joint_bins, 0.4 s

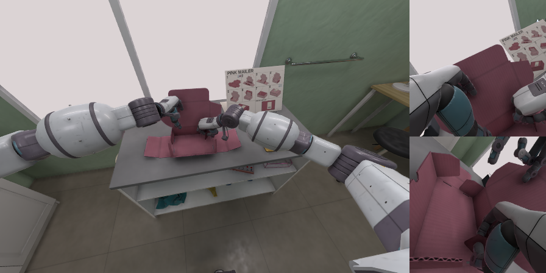R joints 72 44 -63 102 55 -46 -13, 746 -97 30, 27 -3 -96, 48 87 11, 0, tips 26 43 132, 29 63 134, 9 56 75. L joints 94 47 -82 117 25 -56 77, 745 40 185, 27 -26 -93, -93 17 -32, 58, tips 22 -3 153, 22 -110 155, 8 -54 93. Torso joints 459. Base. Head -8 49. Camera 199 -10 636, 66 -9 -75, -14 -99 0

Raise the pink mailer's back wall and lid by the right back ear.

128 128 128 129 128 128 129 0 128 128 128 128 128 128 128 128 128 119 125 133 115 106 136 144 130 128 128 128 128 128 128 128 128 128 128 128 128 128 128 128
